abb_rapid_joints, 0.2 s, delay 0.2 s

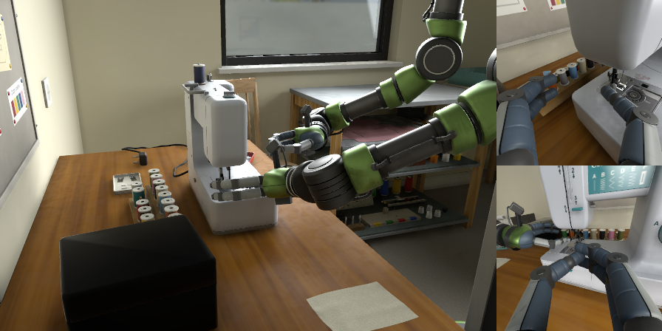R joints 30 -5 68 84 -95 -25, 498 -199 138, 89 46 -7, 46 -89 0, 0, tips 0 0 142, 12 2 145, -12 2 145. L joints -15 13 50 87 -51 -22, 633 -46 108, 86 -47 -22, -51 -83 -24, 65, tips 0 41 145, 12 -41 147, -12 -40 147. Torso joints 728. Base. Camera 721 726 433, -16 -93 -34, -99 17 0
T_ROB_R: MoveAbsJ [29.8,-5.3,68.1,84.0,-95.1,-25.4], vmax, fine, tool0;
T_ROB_R: g_MoveTo 0.0;
T_ROB_R: Set_thumb [0.0,-0.2,142.2];
T_ROB_R: Set_index [11.5,2.3,144.7];
T_ROB_R: Set_middle [-11.5,2.3,144.5];
T_ROB_L: MoveAbsJ [-14.8,13.1,50.0,86.9,-51.0,-22.3], vmax, fine, tool0;
T_ROB_L: g_MoveTo 64.7;
T_ROB_L: Set_thumb [0.0,41.2,145.1];
T_ROB_L: Set_index [11.5,-40.8,146.9];
T_ROB_L: Set_middle [-11.5,-40.4,146.7];
Set_torso [728.2];
Set_base [0.0,0.0,0.0];

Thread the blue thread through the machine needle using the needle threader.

T_ROB_R: MoveAbsJ [29.9,-5.4,68.2,84.0,-95.2,-25.4], vmax, fine, tool0;
T_ROB_R: g_MoveTo 0.5;
T_ROB_R: Set_thumb [0.0,17.9,130.5];
T_ROB_R: Set_index [11.5,-13.8,136.1];
T_ROB_R: Set_middle [-11.5,-13.2,136.2];
T_ROB_L: MoveAbsJ [-14.8,10.8,53.2,85.7,-51.5,-20.6], vmax, fine, tool0;
T_ROB_L: g_MoveTo 76.9;
T_ROB_L: Set_thumb [0.0,53.1,145.2];
T_ROB_L: Set_index [11.5,-41.1,146.9];
T_ROB_L: Set_middle [-11.5,-41.4,146.7];
Set_base [-0.1,0.0,0.0];
